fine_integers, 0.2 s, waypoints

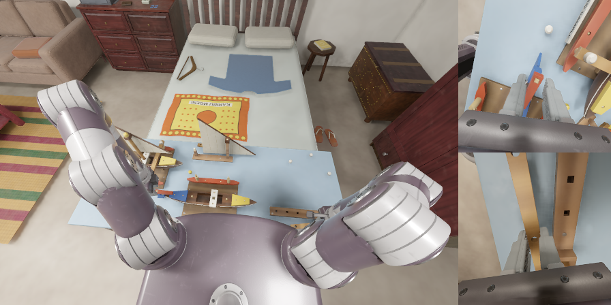R 215 -376 56, 0 0 -100, 99 16 0, 19. L 279 359 142, 0 0 -100, 97 23 0, 28. Base. Head 5 57. Camera 12 4 912, 54 5 -84, 9 -100 0
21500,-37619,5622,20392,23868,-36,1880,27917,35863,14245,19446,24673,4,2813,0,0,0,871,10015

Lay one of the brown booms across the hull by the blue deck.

20534,-34742,9606,20065,24134,-47,10,26936,38481,15275,16147,26954,-4,2813,-3,5,1,871,10015
